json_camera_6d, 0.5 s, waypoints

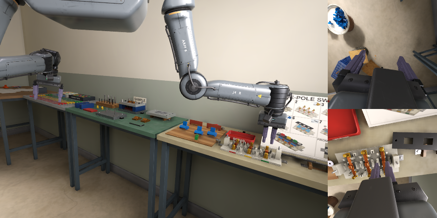R 449 132 733, 6 93 37, 84 15 -52, 18. L -598 -57 879, -26 92 29, 89 11 44, 94. Base. Camera 334, 5 -98 -21
{"right": {"position": [0.449, 0.132, 0.733], "rotation": [0.536, -0.341, 0.772, 0.842, 0.149, -0.519], "gripper": 0.018}, "left": {"position": [-0.598, -0.057, 0.879], "rotation": [-0.371, -0.375, 0.850, 0.893, 0.108, 0.438], "gripper": 0.094}, "base": [0.000, 0.000, 0.000]}

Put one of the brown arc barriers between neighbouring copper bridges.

{"right": {"position": [0.398, 0.094, 0.855], "rotation": [-0.032, -0.306, 0.952, 0.999, -0.022, 0.026], "gripper": 0.018}, "left": {"position": [-0.598, -0.057, 0.879], "rotation": [-0.371, -0.374, 0.850, 0.893, 0.108, 0.438], "gripper": 0.094}, "base": [0.000, 0.000, 0.000]}
